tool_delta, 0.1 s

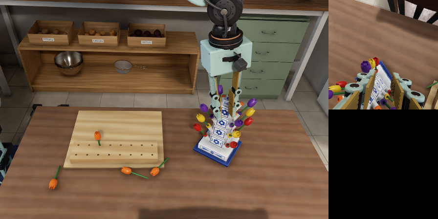R 224 595 676, 17 98 -6, -95 15 -26, 34. Base. Camera 870, 3 66 75, 100 -5 0

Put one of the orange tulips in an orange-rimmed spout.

R503566500500489523500 B500500500
